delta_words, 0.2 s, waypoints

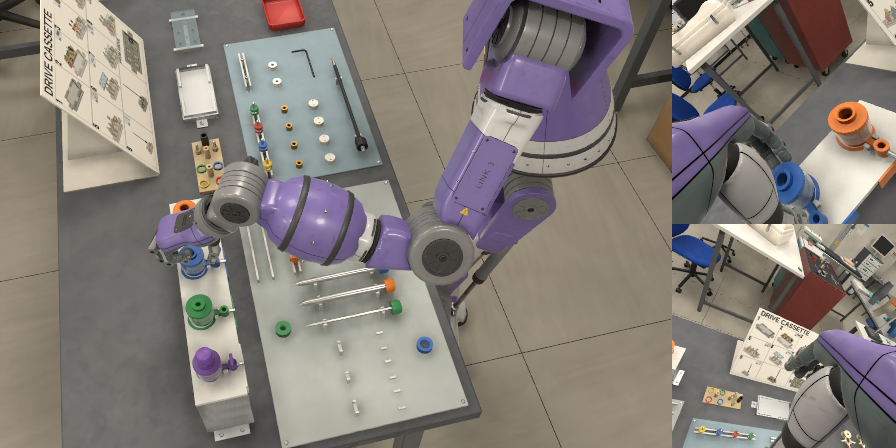R -58 661 953, 0 100 0, -99 0 11, 96, tips 15 -12 123, 21 106 124, 4 106 125, -13 107 122. L -233 983 621, 0 100 0, 100 0 -6, 50, tips 15 -14 124, 23 -79 125, 7 -79 125, -10 -40 66. Base. Camera 1141, 0 82 57, 100 0 0

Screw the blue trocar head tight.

R right 0 L left 1 down 1 ccw 28 open 1t500500500i500500500m500500500r500500499 B500500500
